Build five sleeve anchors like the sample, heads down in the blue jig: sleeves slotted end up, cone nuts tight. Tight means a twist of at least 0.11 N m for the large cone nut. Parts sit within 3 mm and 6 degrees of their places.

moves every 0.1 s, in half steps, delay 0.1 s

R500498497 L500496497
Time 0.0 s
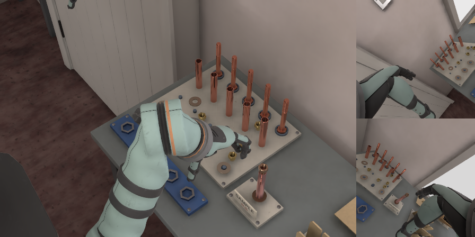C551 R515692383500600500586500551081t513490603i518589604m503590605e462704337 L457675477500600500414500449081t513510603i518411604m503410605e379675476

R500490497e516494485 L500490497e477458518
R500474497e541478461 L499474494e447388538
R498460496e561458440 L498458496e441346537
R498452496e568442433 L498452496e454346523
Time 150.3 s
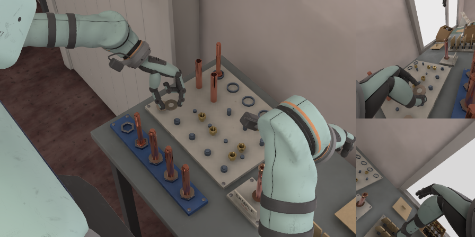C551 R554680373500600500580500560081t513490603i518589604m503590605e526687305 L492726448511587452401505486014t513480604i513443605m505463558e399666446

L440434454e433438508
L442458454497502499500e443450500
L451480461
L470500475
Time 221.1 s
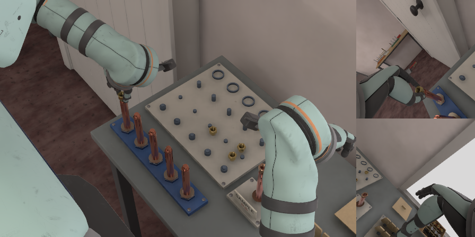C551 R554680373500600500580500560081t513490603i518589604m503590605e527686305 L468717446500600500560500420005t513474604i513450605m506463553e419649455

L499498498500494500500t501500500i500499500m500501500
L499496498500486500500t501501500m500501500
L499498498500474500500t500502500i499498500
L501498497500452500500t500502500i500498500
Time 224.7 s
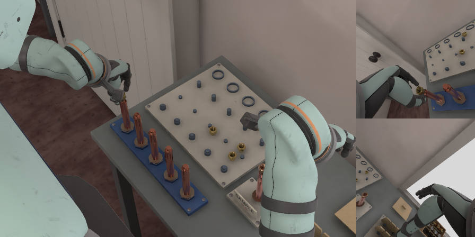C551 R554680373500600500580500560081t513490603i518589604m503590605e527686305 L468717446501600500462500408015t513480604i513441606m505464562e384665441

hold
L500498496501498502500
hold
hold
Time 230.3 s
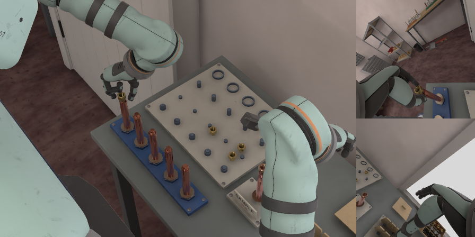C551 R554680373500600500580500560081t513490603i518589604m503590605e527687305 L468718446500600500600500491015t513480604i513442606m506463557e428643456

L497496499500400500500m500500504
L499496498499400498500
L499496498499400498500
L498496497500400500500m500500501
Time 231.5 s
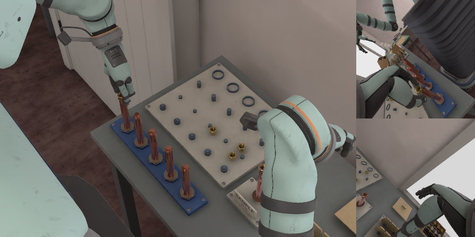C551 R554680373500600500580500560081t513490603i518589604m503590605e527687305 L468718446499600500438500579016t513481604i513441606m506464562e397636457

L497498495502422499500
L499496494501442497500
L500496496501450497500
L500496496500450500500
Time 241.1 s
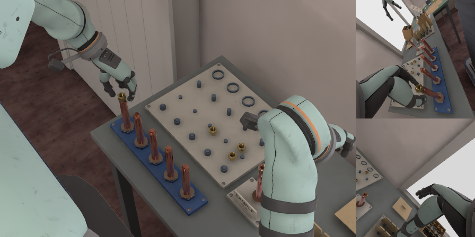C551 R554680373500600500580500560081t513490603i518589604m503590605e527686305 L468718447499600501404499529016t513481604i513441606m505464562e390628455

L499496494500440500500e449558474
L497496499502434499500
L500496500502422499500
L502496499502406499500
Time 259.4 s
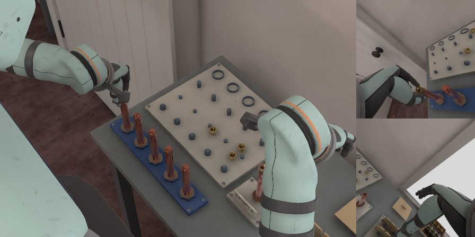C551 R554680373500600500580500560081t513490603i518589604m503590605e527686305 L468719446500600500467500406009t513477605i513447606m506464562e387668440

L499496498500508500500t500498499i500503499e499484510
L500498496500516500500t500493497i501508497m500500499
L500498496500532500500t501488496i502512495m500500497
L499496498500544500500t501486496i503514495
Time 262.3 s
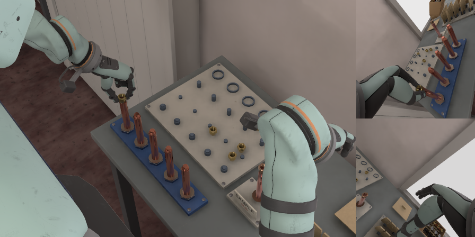C551 R554680373500600500580500560081t513490603i518589604m503590605e527686305 L468719446500600500402500482004t516473604i513450605m506462553e382638451

L498496497498506501500
Lt497473488i506529485
L501496497500504500500
hold
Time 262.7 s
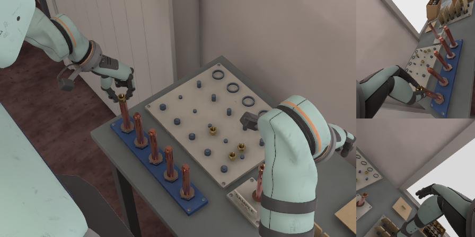C551 R554680373500600500580500560081t513490603i518589604m503590605e527686305 L468719446500600500401500486004t516473604i513450605m506462553e382637451

Lt496473487
L498496497
hold
hold
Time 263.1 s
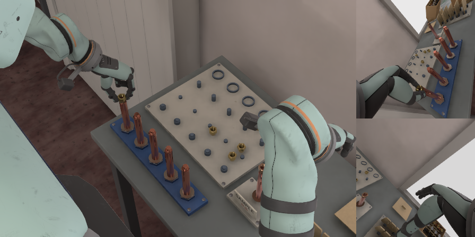C551 R554680373500600500580500560081t513490603i518589604m503590605e527686305 L468719446500600500401500486004t516473604i513450605m506462553e382637451

L500496496500504500500
L500496496500506500500
Lt495473488i506530484
hold
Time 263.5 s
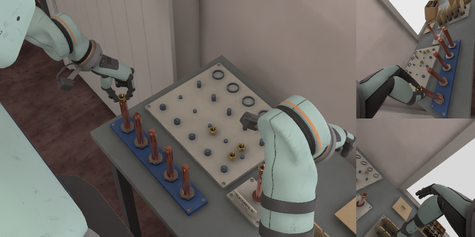C551 R554680373500600500580500560081t513490603i518589604m503590605e527686305 L468719446500600500401500489004t516473604i513449605m506462553e383636451

hold
hold
L499496498500504500500
L499496498500506500500
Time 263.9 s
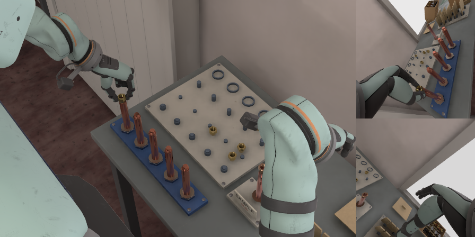C551 R554680373500600500580500560081t513490603i518589604m503590605e527686305 L468719446500600500401500489004t515473604i513450605m506462553e383636452

hold
hold
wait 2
L498496497500504500500t495473487
L500496496500506500500
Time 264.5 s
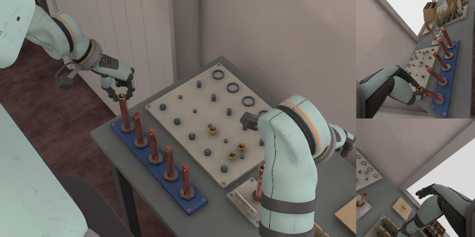C551 R554680373500600500580500560081t513490603i518589604m503590605e527686305 L468719446500600500400500491004t515473604i513450605m506462553e383635452

hold
hold
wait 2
L498496497500504500500
L498496497500506500500
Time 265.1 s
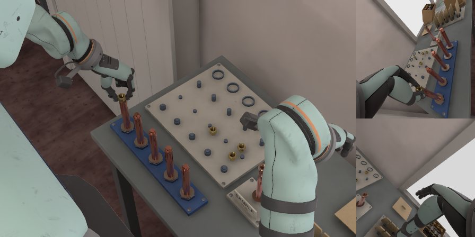C551 R554680373500600500580500560081t513490603i518589604m503590605e527686305 L468719446500600500400500493004t514473604i513450605m506462553e383635452

hold
hold
hold
Lt494473487i506530483
hold
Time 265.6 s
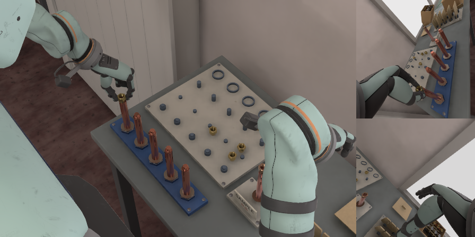C551 R554680373500600500580500560081t513490603i518589604m503590605e527686305 L468719446500600500400500495004t514473604i513450605m506462553e384634452

hold
hold
L498494497501504502500
L498494497503506501500
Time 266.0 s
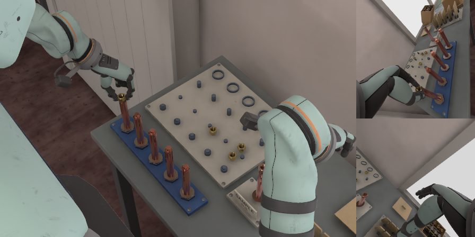C551 R554680373500600500580500560081t513490603i518589604m503590605e527686305 L468719446500600500400500495004t513473604i513449605m506462553e384634452

L500496496502506499500
hold
hold
L498496497500498500500t498480492i504524489
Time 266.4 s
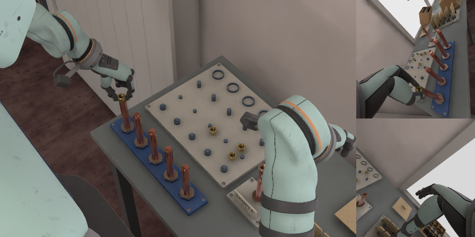C551 R554680373500600500580500560081t513490603i518589604m503590605e527686305 L468719446500600500400500498004t513473604i513449605m506462553e384634452

L498496497500496500500t498493498i502509497
L498494497500496500500t500501500i500499500
L498494497500494500500t499501500
L501494497500492500500t499502500i499499500
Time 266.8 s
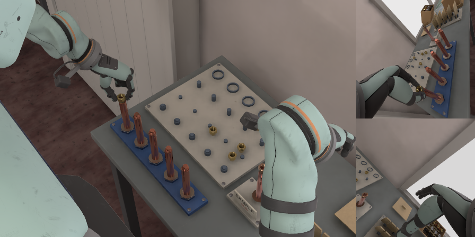C551 R554680373500600500580500560081t513490603i518589604m503590605e527686305 L467719446500600500400500494007t514474605i513448606m506462553e383634452

L501494497500492500500t499502500i499499500
L500490496500494500500t500505499i500495499m500500501
L500486496t499506500i500492499m500500502
L499486498t499505500i500494499m500501506
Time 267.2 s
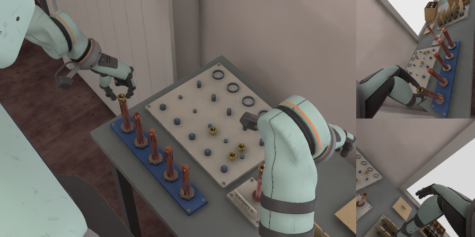C551 R554680373500600500580500560081t513490603i518589604m503590605e527686305 L468717446500600500401500489011t513478604i513445605m506462553e382635452

L499488498t499502500i500497500
Lm499500505
Lm499500505
hold
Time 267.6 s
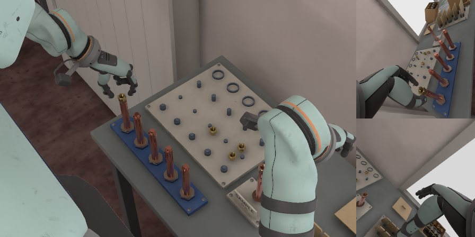C551 R554680373500600500580500560081t513490603i518589604m503590605e527686305 L467716446500600500401500489016t513481604i513440605m505463559e382634452

Lm500500502
L501494497m500500501
L503484496
L509476495
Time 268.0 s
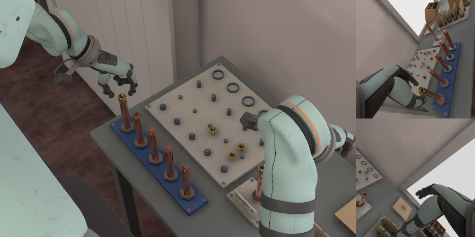C551 R554680373500600500580500560081t513490603i518589604m503590605e527686305 L468715446500600500401500489016t513481604i513440605m505464562e382633452

L533476493500498500500
L558482493500496500500
L577500491500494500500e563548515
L590518489501494502500
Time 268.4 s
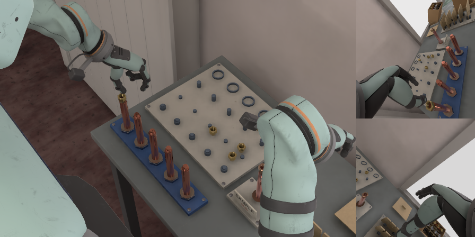C551 R554680373500600500580500560081t513490603i518589604m503590605e527686305 L477712445500600500401500487016t513481604i513440605m505464562e386635453

L594530488500494500500
L594538488502492499500
L590544489502492499500
L584548487502492499500
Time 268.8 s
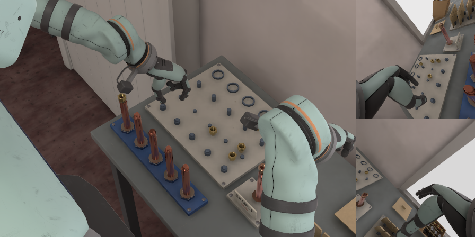C551 R554680373500600500580500560081t513490603i518589604m503590605e527686305 L497720443499600500402499482016t513481604i513440605m505464562e404650454

L578554488502492499500
L570554490502494499500
L551546492
L529538495501498497500
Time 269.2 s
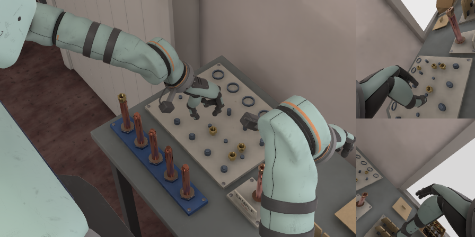C551 R554680373500600500580500560081t513490603i518589604m503590605e527686305 L514732441499600500403499477016t513481604i513440605m505464562e421663449

L511526499
L500514500
hold
L499500498
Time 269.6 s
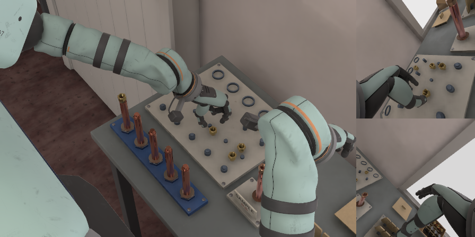C551 R554680373500600500580500560081t513490603i518589604m503590605e527686305 L517737441500600500403500477016t513481604i513440605m505464562e425667446

L499498498
hold
hold
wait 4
L500502500500512500500
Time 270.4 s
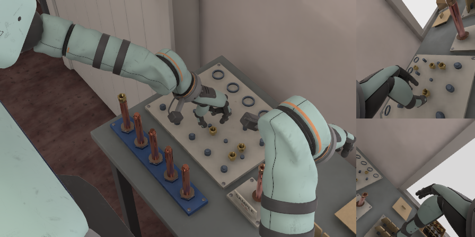C551 R554680373500600500580500560081t513490603i518589604m503590605e527686305 L517738441500600500403500477016t513481604i513440605m505464562e425667446

L500506500500524500500
L502514499500524500500
L501520497500520500500
L499520498
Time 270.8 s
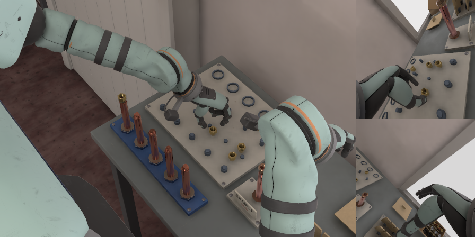C551 R554680373500600500580500560081t513490603i518589604m503590605e527686305 L517740442500600500401500490016t513481604i513440605m505464562e427665447

L498514497500504500500
L498506497
L499500498
hold
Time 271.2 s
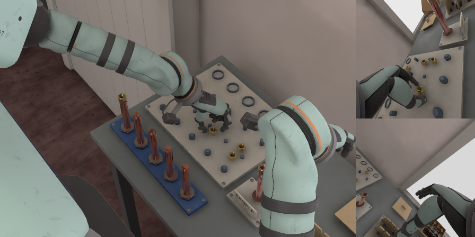C551 R554680373500600500580500560081t513490603i518589604m503590605e527686305 L517744441500600500400500495016t513481604i513440605m505464562e429665446

hold
Lt500496500i500504500
hold
Li500504500
Lt500497500i500505500
Lt500497500
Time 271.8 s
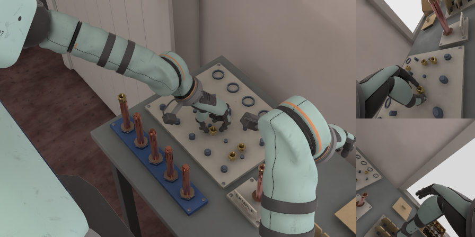C551 R554680373500600500580500560081t513490603i518589604m503590605e527686305 L517744441500600500400500495011t513477604i513443605m505464562e429665446

Li500505500
Lt500497500i500505500
Lt500497500i500505500
Lt500498500i500503499
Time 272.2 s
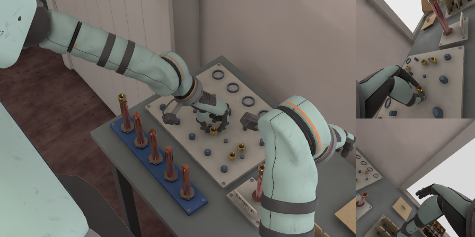C551 R554680373500600500580500560081t513490603i518589604m503590605e527686305 L517744441500600500400500495007t513475604i513448606m505464562e429665446

Lt501495499i501505498m500500498
Li501504498m500500497
Lt501493498i501506498
Lt500493498i501506499m500500497
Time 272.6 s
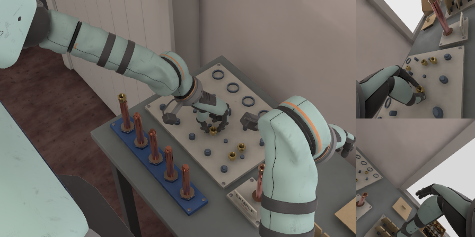C551 R554680373500600500580500560081t513490603i518589604m503590605e527686305 L517744441500600500400500495006t513475605i513449605m505463561e429665446

Lm500500497
hold
L499492498
L499484498
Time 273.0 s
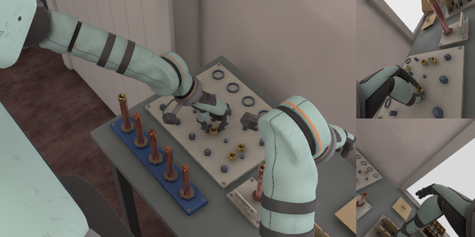C551 R554680373500600500580500560081t513490603i518589604m503590605e527686305 L517744441500600500400500495005t513474604i513449606m505463557e429665446

L492472498500494500500
L481460495500486500500
L473456492500476500500
L466458492500468500500
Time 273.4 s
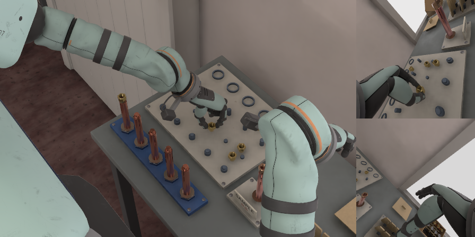C551 R554680373500600500580500560081t513490603i518589604m503590605e527686305 L515739441500600500401500490005t513474604i513449606m505463557e425664448

L461460492502466499500
L461462492502466499500
L462464494500464500500
L461464492500464500500e471504498
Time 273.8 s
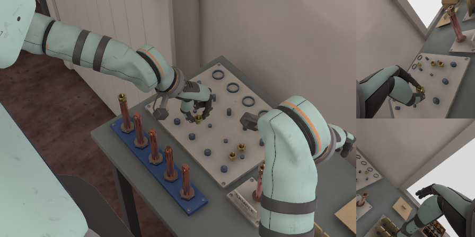C551 R554680373500600500580500560081t513490603i518589604m503590605e527686305 L507730440500600500406500466005t513474604i513449606m505463557e415666447

L458464491500464500500
L458466491500464500500
L457468489499464503500
L456468490499464503500
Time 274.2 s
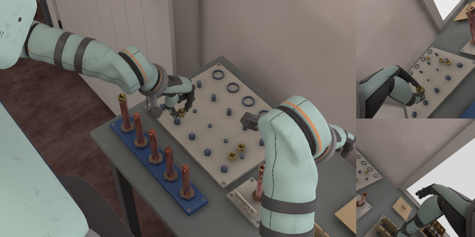C551 R554680373500600500580500560081t513490603i518589604m503590605e527686305 L498723439501600500419501441005t512474604i513449606m505463557e408668446

L457468492500466500500
L457470492502466499500
L456472490501464502500t502494499m500500499
L455474489499464503500
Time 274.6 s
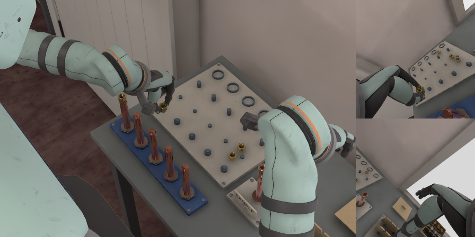C551 R554680373500600500580500560081t513490603i518589604m503590605e527686305 L489716437501600500438501422005t512474604i513449606m505463557e403670444

L453478490501468502500e484514484
L453482490501472502500
L463492491500482500500
L478506494500492500500
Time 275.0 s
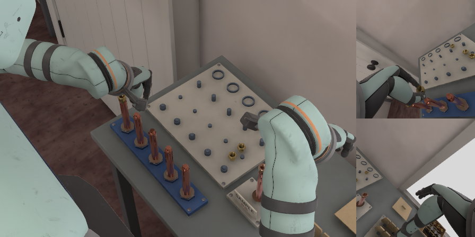C551 R554680373500600500580500560081t513490603i518589604m503590605e527686305 L478711436500600500459500409006t514474605i513449606m505463556e398673440

L491512496
L497510499499500503500
L499506498
hold
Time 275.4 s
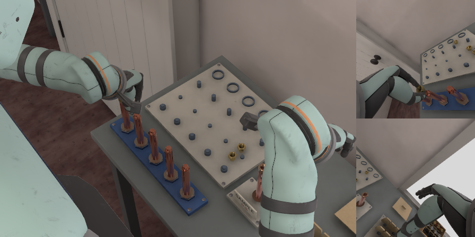C551 R554680373500600500580500560081t513490603i518589604m503590605e527686305 L475714435500600500462500408006t514474605i513449606m505463556e396674438

hold
L499498498
hold
Lt500494499
hold
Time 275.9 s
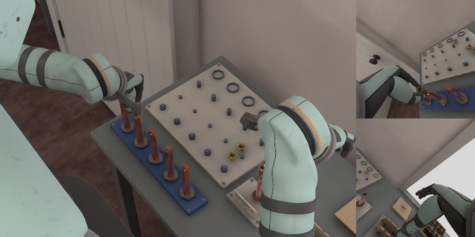C551 R554680373500600500580500560081t513490603i518589604m503590605e527686305 L476714435500600500462500408006t514474605i513449606m505463556e396674438

L501498497t500490497i501510496m500499499
L500502496t500488496i501512496m500499498
L498504497t501487496i502512496
L499506498m500500498
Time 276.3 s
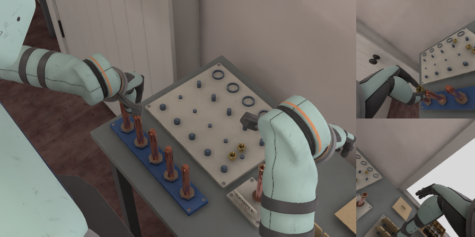C551 R554680373500600500580500560081t513490603i518589604m503590605e527686305 L476715435499600500462500408005t513474604i513449605m505462555e396674438

L499506498t501488497
L499504498
L499502498
hold
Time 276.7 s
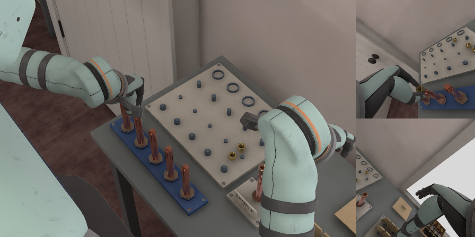C551 R554680373500600500580500560081t513490603i518589604m503590605e527686305 L476717435500600500462500408005t513474605i514449606m505463553e396675438

L498498497500504500500
L498498497500508500500
L499498498500524500500
L500500500500546500500
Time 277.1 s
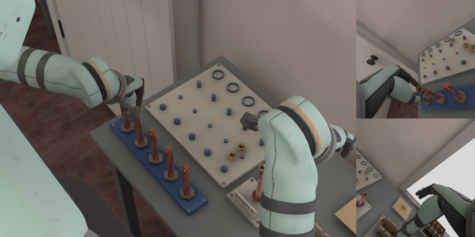C551 R554680373500600500580500560081t513490603i518589604m503590605e527686305 L475717435499600500457500410005t513474605i514449606m505463553e395674439

L500500500499570498500e467412548
L499500498499592498500
L499500498500606500500
L501500497498610501500
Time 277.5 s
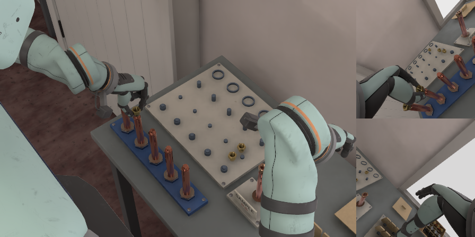C551 R554680373500600500580500560081t513490603i518589604m503590605e527686305 L476717435499600500414500448005t513474605i514449606m505463553e389657448

L501500497497600499500
L500498500497584499500
L502498499497574499500e551426529
L502498499500568500500
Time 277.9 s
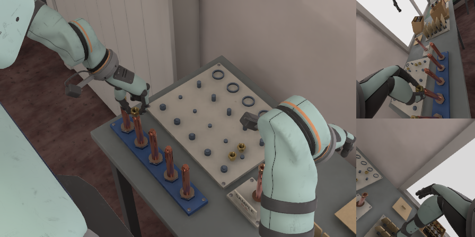C551 R554680373500600500580500560081t513490603i518589604m503590605e527686305 L476717435499600500401499517005t513473605i514449606m505463553e391638455

L499498503502562499500e545468514
L500498500500562500500e521508504
L501498497500564500500
L500498496498580501500
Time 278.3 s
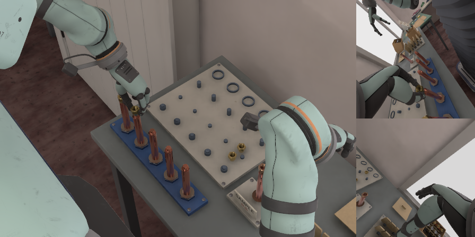C551 R554680373500600500580500560081t513490603i518589604m503590605e527686305 L476717436500600501420499560005t513473605i514449606m505463553e399631458

L502498495498598501500
L502498495498608501500
L502498495500610500500
L502498495500610500500e586518498
